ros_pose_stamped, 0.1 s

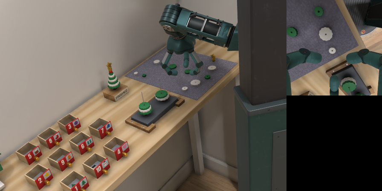R 259 183 928, 0 0 -100, -93 37 0, 50, tips 0 -34 138, 29 17 138, -28 16 138. Base. Camera -827 353 1592, 83 -1 -55, -13 -98 -17
pose: {position: {x: 0.2588, y: 0.1825, z: 0.9278}, orientation: {x: 0.562, y: -0.827, z: -0.002, w: 0.001}}
gripper: {position: 0.0500}
thumb: {thumb_x: 0.0000, thumb_y: -0.0340, thumb_z: 0.1380}
index: {index_x: 0.0287, index_y: 0.0166, index_z: 0.1379}
middle: {middle_x: -0.0284, middle_y: 0.0164, middle_z: 0.1375}
base: {forward: 0.0000, left: 0.0000, turn_left: 0.000}

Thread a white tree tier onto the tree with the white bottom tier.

pose: {position: {x: 0.2792, y: 0.1553, z: 0.8941}, orientation: {x: 0.497, y: -0.868, z: 0.000, w: -0.001}}
gripper: {position: 0.0504}
thumb: {thumb_x: 0.0000, thumb_y: -0.0343, thumb_z: 0.1382}
index: {index_x: 0.0288, index_y: 0.0170, index_z: 0.1380}
middle: {middle_x: -0.0288, middle_y: 0.0164, middle_z: 0.1376}
base: {forward: 0.0001, left: 0.0000, turn_left: 0.000}
